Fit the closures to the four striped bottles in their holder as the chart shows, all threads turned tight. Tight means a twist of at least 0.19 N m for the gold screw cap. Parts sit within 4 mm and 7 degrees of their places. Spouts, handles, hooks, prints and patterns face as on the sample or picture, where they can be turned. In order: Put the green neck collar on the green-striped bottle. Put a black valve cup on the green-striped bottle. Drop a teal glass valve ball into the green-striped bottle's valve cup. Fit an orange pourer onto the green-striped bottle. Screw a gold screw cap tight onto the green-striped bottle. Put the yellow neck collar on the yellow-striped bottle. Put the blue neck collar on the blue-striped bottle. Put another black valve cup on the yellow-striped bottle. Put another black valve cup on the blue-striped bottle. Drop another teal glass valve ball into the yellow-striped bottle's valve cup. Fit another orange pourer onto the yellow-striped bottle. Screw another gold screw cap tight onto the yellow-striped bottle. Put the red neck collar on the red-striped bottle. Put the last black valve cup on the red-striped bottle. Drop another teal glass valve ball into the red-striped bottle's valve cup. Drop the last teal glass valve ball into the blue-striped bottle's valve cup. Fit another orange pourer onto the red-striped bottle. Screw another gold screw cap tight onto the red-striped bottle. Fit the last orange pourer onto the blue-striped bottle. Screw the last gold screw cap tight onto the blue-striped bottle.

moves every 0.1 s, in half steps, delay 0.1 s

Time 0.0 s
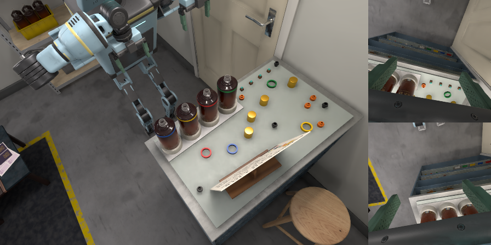C558 R432655416500600500580500560110e367614377 L495647459500600500580500560110e532618523

hold
R500502500 L500502500
Re498496499 Le501496503
R500502500e498490499 L500502500e501490504
Re496484501 L500502500e500482506
R501504498e496482501 Le499480508
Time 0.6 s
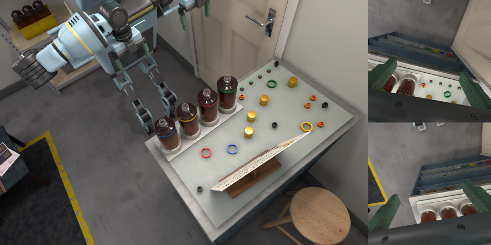C558 R432656416500600500580500560110e367613377 L495647459501600499580500560110e532617523

Re495478503 Le499476510
Re494474504 L501504498e496472511
Re493470508 Le494470511
R500502500502500501500e493472508 Le494470511
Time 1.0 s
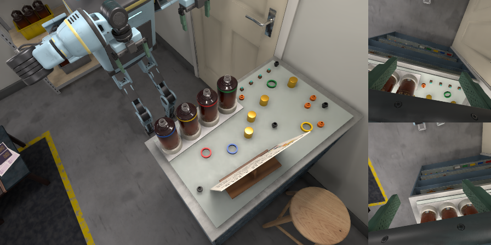C558 R432656416500600500580500560110e366608378 L495647459501600499580500560110e531612525

Re492470512 Le491466514
R502500501e491470514 L499500502e489466513
Re493474515 L499502502e490472511
R501500503e493478515 Le489476509
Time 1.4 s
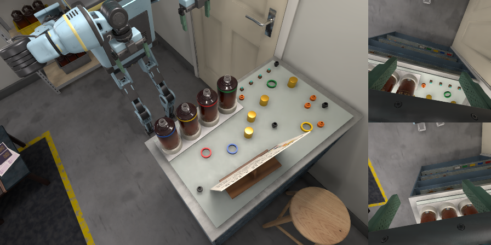C558 R432656416500600501580500560110e364601380 L495647459500600499580500560110e529605528

R500496500e494482513 L500498500e489480507
Re495488509 L500496500e492486506
R498502499500500500500
L500496500
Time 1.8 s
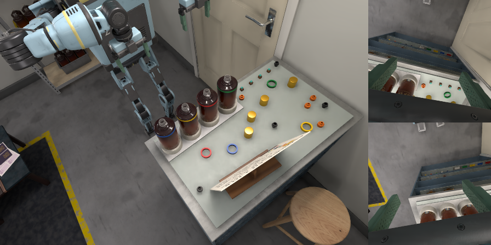C558 R432656416499600501580500560110e363598383 L495648459500600500580500560110e527601529

R500498500
hold
hold
hold
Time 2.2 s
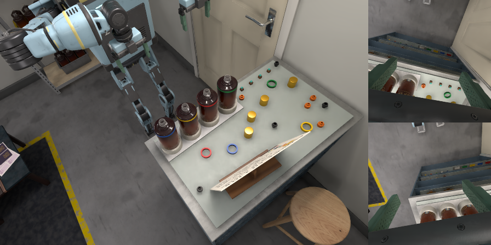C558 R432656416500600501580500560110e363597383 L495647459500600500580500560110e527601530

B504498498
B513494494
B525489489
B537483484
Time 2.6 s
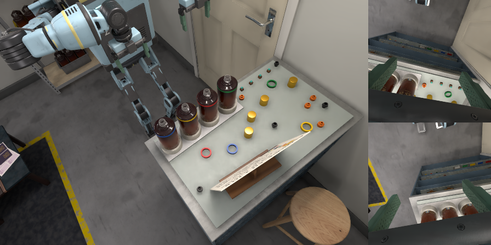C558 R432655414500600500580500560110e362597381 L495647458500600499580500560110e528601526

B547479479
B553476476
B556474475
B558473474
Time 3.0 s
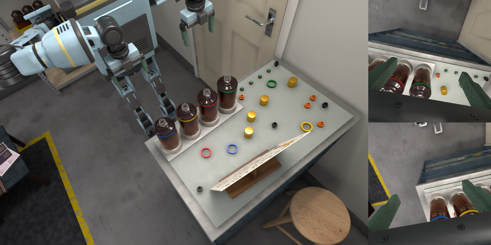C558 R431656391500600501583500555110e360597363 L497647430500600499584500555110e534601498

B556474475
B552476477
B544479480
B535484484
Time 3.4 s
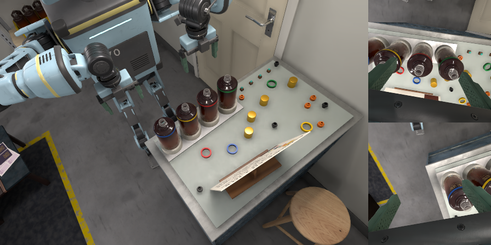C558 R428656362500600501587500549110e355597340 L497647396500600500588500548110e538600462

B525489488
B513494494
hold
hold
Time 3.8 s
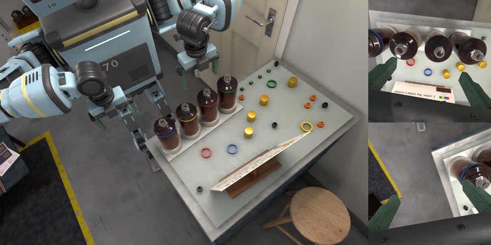C558 R425656348500600501589499545110e351597329 L495647379500600500589500545110e539600444

hold
hold
hold
L519506500500500500460 B500500500
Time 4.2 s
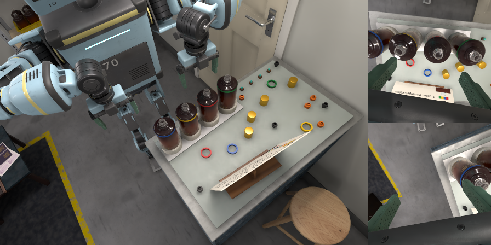C558 R425655349500600500589500545110e351597329 L495647381500600499589500545110e539600444

L542510508500500500460
L565518513500500500460
L582528515500500500466
L589540517
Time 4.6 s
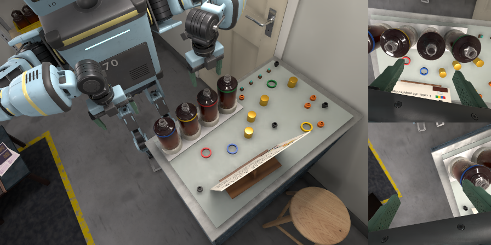C558 R425655349500600501589500545110e351597329 L503649382500600499589500545079e542604449

L588548521
L584552526e510530552
L581554529e506524551
L578556531
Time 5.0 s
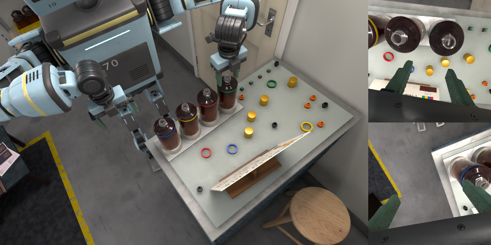C558 R426656349500600501589500545110e351597329 L522659386500600500589500545059e545612460

L578556532
L576556536
L575558540
L572558543
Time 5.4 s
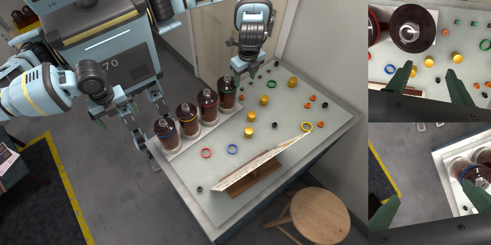C558 R425656349500600501589500545110e351597329 L539671393500600500589500545059e545618471

L571558547
L570556549
L567558552
L564560553
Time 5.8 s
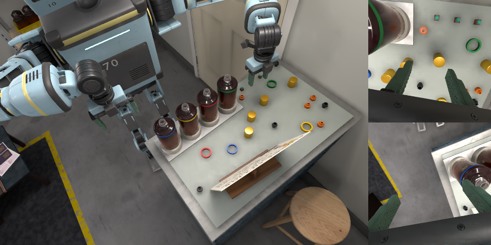C558 R425656349500600501589500545110e351597329 L555684403500600499589500545059e545624480

L562560555
L557560555
L555564556
L549566554
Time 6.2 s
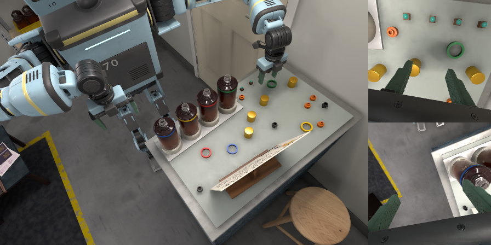C558 R425656349500600501589500545110e351597329 L568697415500600499589501545059e543627487

L542566550
L528556535
L516544520
L506524506
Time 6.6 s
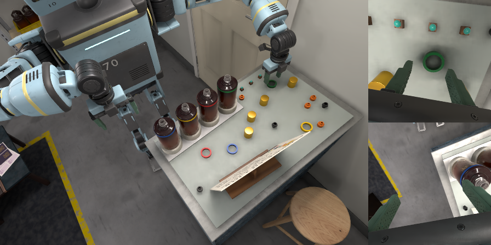C558 R426656349500600501589500545110e351597329 L577711425500600499589501545059e542629489

hold
hold
hold
hold
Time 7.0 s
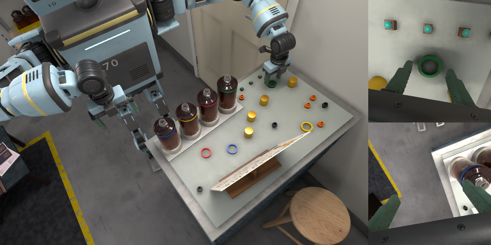C558 R425656349500600501589500545110e351597329 L578714426500600499589500545059e543630489

L503508499
L505518497
L503524497
L501522498
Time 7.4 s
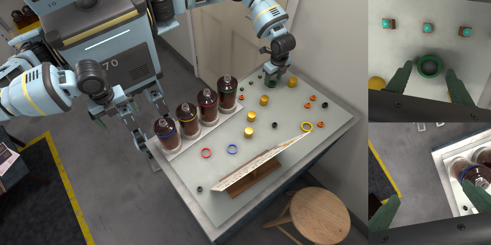C558 R425656349500600501589500545110e351597329 L579716426500600499589500545059e543630487

L500514500e503496491
L500508500
hold
hold
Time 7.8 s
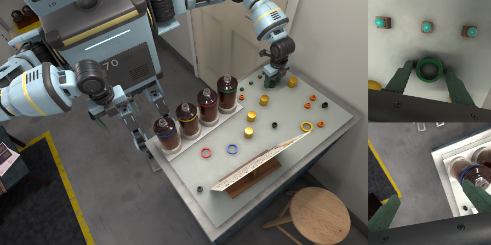C558 R425656349500600501589500545110e351597329 L579719425500600499589500545059e543630485

hold
L499500502500500500460
L500500500500500500460
L500502500500500500460
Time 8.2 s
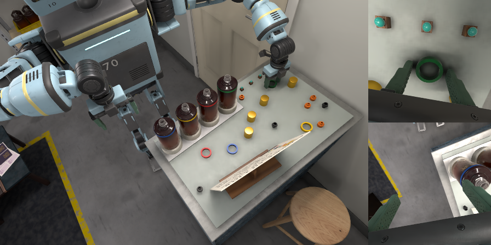C558 R425656349500600501589500545110e351597329 L579719425500600499589500545058e543630485

L500502500500500500460
L500502500500500500490
L500502500500500500490
L500502500500500500490
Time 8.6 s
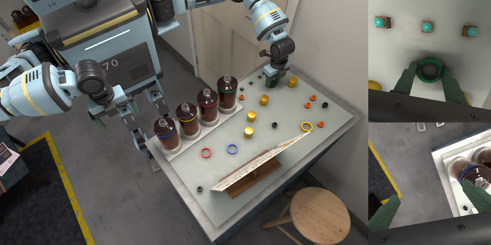C558 R425656349500600501589500545110e351597329 L579719425500600499589500545044e543630485

hold
hold
hold
hold
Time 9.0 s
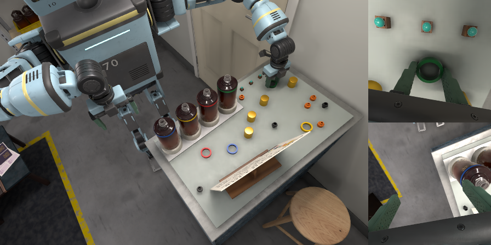C558 R425656349500600501589500545110e351597329 L579719425500600499589500545044e543630485

L494482498
L487458494
L473434485
L458422480
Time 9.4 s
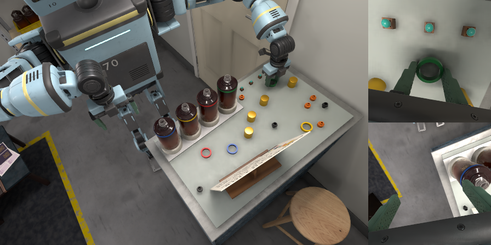C558 R426656349500600501589500545110e351597329 L578715425500600499589500545044e543629487

L448414474
L442416472
L436420470
L434422469
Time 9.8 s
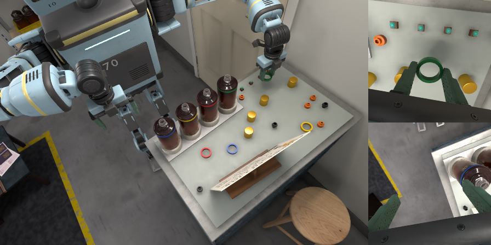C558 R425655349500600501589500545110e351597329 L567697420501600499589500545044e541628492

L435422468
L433422467
L431422466
L430426468
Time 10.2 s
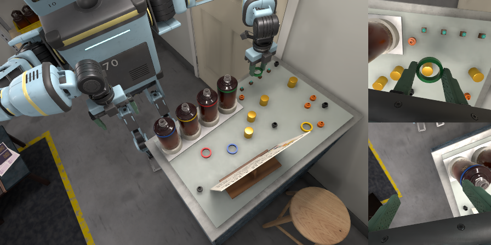C558 R425656349500600501589500545110e351597329 L553680413501600499589500545044e542626491

L431428466e510472465
L428434463
L422458461
L418486462
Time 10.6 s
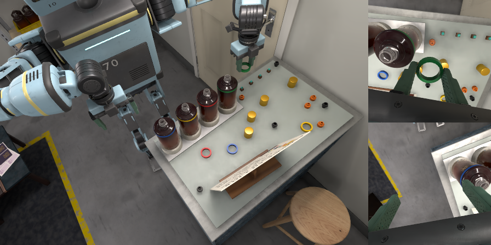C558 R425656349500600501589500545110e351597329 L537664406501600499589500545044e544620483

L432504469
L453512478
L477508488
hold
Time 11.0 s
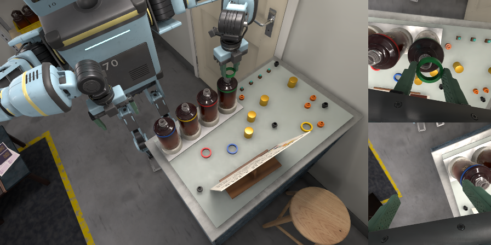C558 R425656349500600501589500545110e351597329 L524663400501600500589500545044e545617474

hold
hold
hold
L500510500
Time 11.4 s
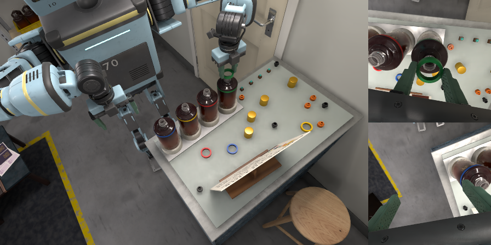C558 R425655349500600501589500545110e351597329 L522664399500600499589500545044e545617473

L500520500
L500532500
L500538500
L500532500
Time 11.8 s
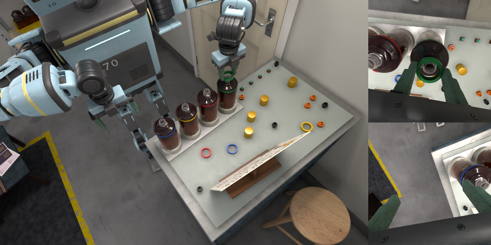C558 R425656349500600501589500545110e351597329 L522668399500600499589500545044e545618473

L500520500500500500512
L500510500
L500504500
hold
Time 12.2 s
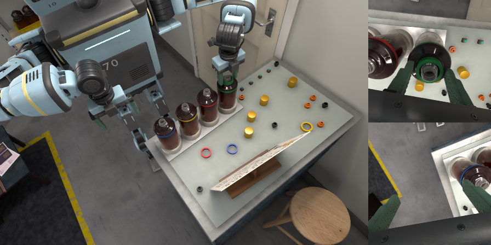C558 R425656349500600501589500545110e351597329 L522673399500600500589500545056e545620473

hold
hold
L500490500
L500480500
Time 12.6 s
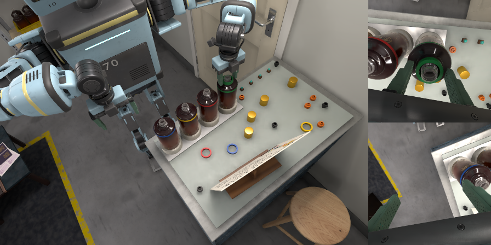C558 R425656349500600501589500545110e351597329 L522673399500600500589500545056e545620473

L500468500
L504462501500500500476e498486499
L518466515e497488522
L540476532500502500500
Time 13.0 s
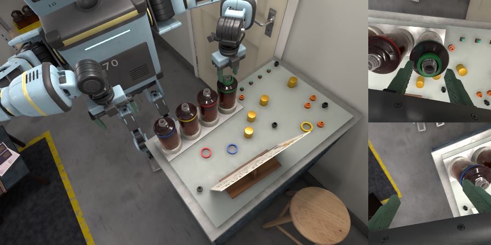C558 R425656349500600501589500545110e351597329 L522667399500600499589500545049e545618473

L559500549500504500500
L571526560500506500500
L576538563500506500500
L574540563500506500500
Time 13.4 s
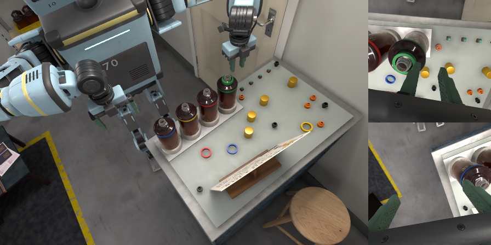C558 R425656349500600501589500545110e351597329 L534667409500600499590500543032e543621485

L574544563501506498500
L573546560501506498500
L573546560
L573546560500504500500
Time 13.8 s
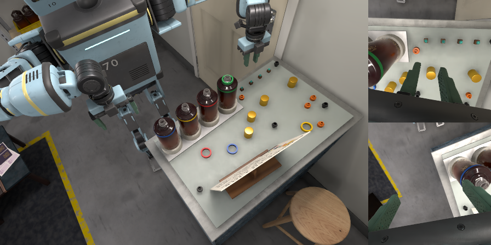C558 R425656349500600501589500545110e351597329 L550676422500600499592500539032e539627499

L573546560500506500500
L573546560501506498500e487514527
L571548560501506498500e489514521
L569550557e494510513
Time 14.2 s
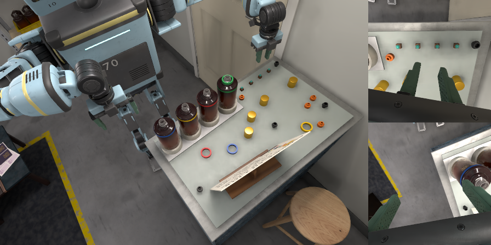C558 R425655349500600501589500545110e351597329 L564685433500600499593500536032e535630506

L569550557501504498500e495504509
L568556556500506500500
L562560553500506500500
L556560546501504498500
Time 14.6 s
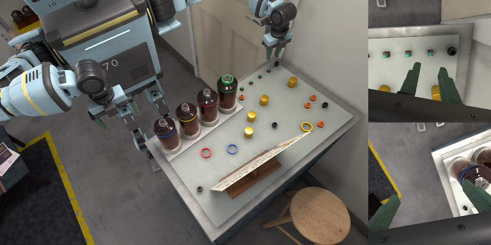C558 R425656349500600501589500545110e351597329 L581698447500600499595500532032e534631508

L540556532
L523544518501502498500
L510524508
hold
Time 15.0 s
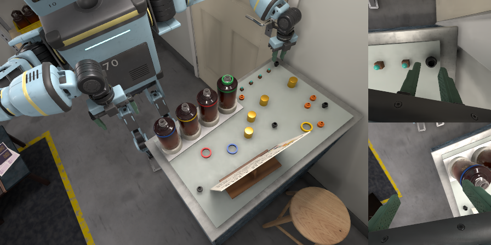C558 R426656349500600501589500545110e351597329 L590709455500600500596500529032e536631505

hold
hold
L498508499
L498518499
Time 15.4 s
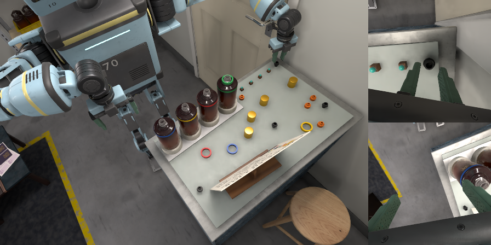C558 R425655349500600501589500545110e351597329 L591710455501600500596500529032e536631505

L498524499
L500524500
L500516500
L500508500498500499500
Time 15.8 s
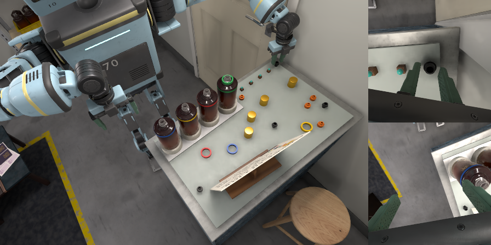C558 R425656349500600501589500545110e351597329 L590715455500600500596500529032e537631503

L500504500
hold
hold
L500500500500500500468
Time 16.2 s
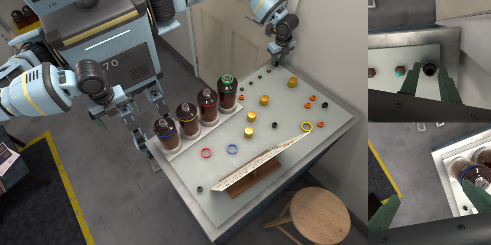C558 R425656349500600501589500545110e351597329 L590716455501600499596500529032e537631503

hold
hold
hold
hold
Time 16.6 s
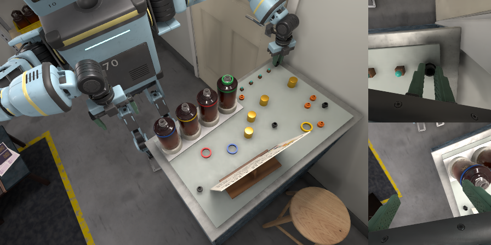C558 R425656349500600501589500545110e351597329 L590716455501600499596500529017e537631503

hold
L494482494
L484460486
L465440471
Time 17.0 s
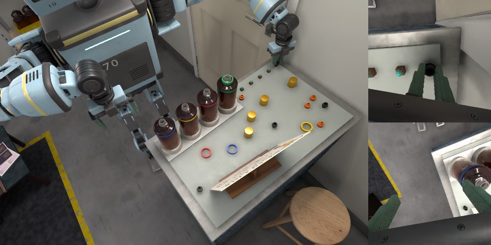C558 R426656349500600501589500545110e351597329 L590715454501600499596500529017e536631504

L447430457e489504521
L438430447e491506514
L432432444e496504505
L429436440e503498497
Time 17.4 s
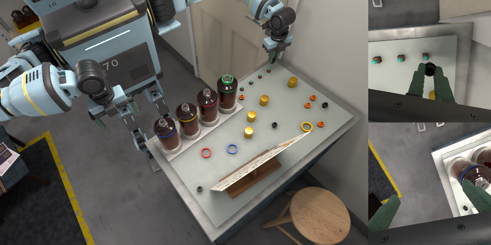C558 R425656349500600501589500545110e351597329 L580701446501600499596499529017e534631508

L429440440e508496488
L427442440
L426444439501500503500
L426442437
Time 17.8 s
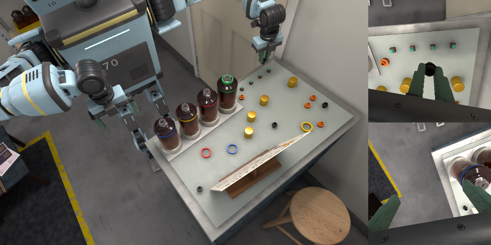C558 R425656349500600501589500545110e351597329 L564687434502600499596499529017e535630506

L426442437
L427444440
L426444439
L426446437
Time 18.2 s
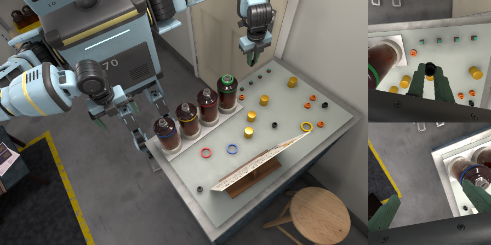C558 R425656349500600501589500545110e351597329 L548675421501600500596499529017e539627498

L426448437
L426454437
L427464440e513462429
L441480451
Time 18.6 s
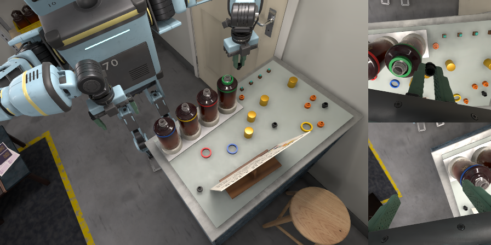C558 R425656349500600501589500545110e351597329 L534664409501600500596499529017e544621483

L457492464
L479500482
L493502496
hold
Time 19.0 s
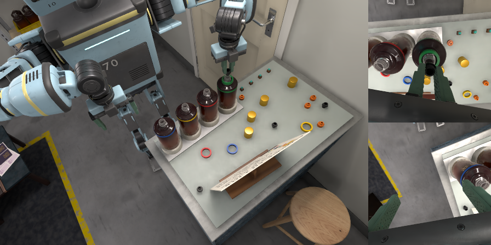C558 R425656349500600501589500545110e351597329 L522661399501600500596499529017e545616473

hold
L500506500
L500514500
L500514500
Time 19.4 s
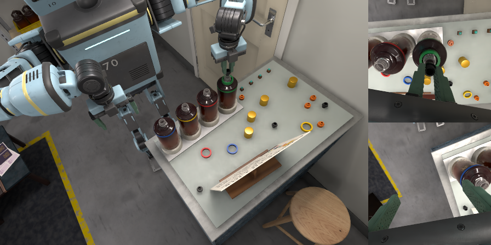C558 R425655349500600501589500545110e351597329 L522661399500600499596500529017e545616473

L500510500
L502508501
L502510501
L500506500
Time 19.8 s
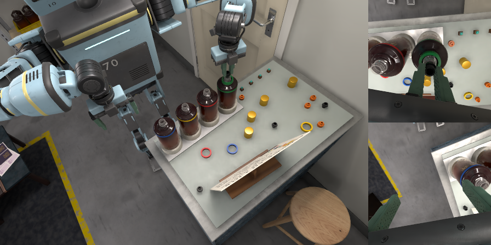C558 R425656349500600501589500545110e351597329 L522664399500600499596500529017e545617473

hold
hold
L500512500
L500524500
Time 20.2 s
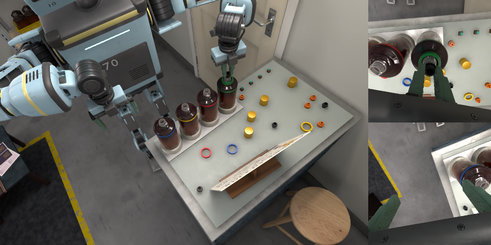C558 R425656349500600501589500545110e351597329 L522665399500600499596500529017e545617473

L500530500
L500530500
L500536500
hold
